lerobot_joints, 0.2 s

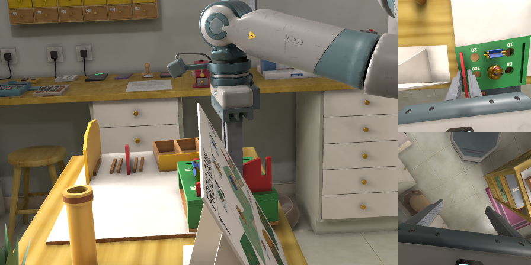R joints 96 20 -85 94 -84 97 -105, 600 -37 250, 0 0 -100, 0 100 0, 128. L joints -56 51 67 120 74 -105 -145, 198 663 85, -1 0 -100, 67 -74 -1, 17. Torso joints 641. Base. Camera -270 1406 406, 56 -78 -26, -82 -57 -4
{"right_j1.pos": 95.9, "right_j2.pos": 19.7, "right_j3.pos": -84.7, "right_j4.pos": 94.4, "right_j5.pos": -83.8, "right_j6.pos": 96.8, "right_j7.pos": -104.6, "right_grip.pos": 100, "left_j1.pos": -56.0, "left_j2.pos": 51.5, "left_j3.pos": 66.9, "left_j4.pos": 119.7, "left_j5.pos": 74.2, "left_j6.pos": -104.5, "left_j7.pos": -144.6, "left_grip.pos": 14, "t1.pos": 640.9, "forward.pos": 0.0, "left.pos": 0.0, "turn_left.pos": 0.0}

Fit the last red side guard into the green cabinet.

{"right_j1.pos": 95.9, "right_j2.pos": 19.6, "right_j3.pos": -84.7, "right_j4.pos": 94.4, "right_j5.pos": -83.9, "right_j6.pos": 96.8, "right_j7.pos": -104.6, "right_grip.pos": 100, "left_j1.pos": -56.2, "left_j2.pos": 52.5, "left_j3.pos": 70.2, "left_j4.pos": 120.2, "left_j5.pos": 76.4, "left_j6.pos": -107.2, "left_j7.pos": -143.9, "left_grip.pos": 14, "t1.pos": 641.1, "forward.pos": -0.1, "left.pos": 0.0, "turn_left.pos": 0.0}
